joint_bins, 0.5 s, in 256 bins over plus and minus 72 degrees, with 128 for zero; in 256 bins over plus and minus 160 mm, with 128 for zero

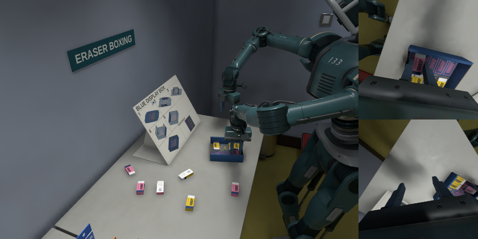R joints 98 46 -119 105 90 -66 18, 440 -217 111, 0 0 -100, -64 77 0, 71. L joints 80 13 -111 90 79 -68 -8, 409 11 32, 0 0 -100, 100 2 0, 25. Torso joints 483. Base. Camera 539 937 728, 12 -86 -50, -99 -12 -3

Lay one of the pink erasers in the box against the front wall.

128 128 128 128 128 128 128 164 126 128 127 127 127 129 128 92 128 128 128 128
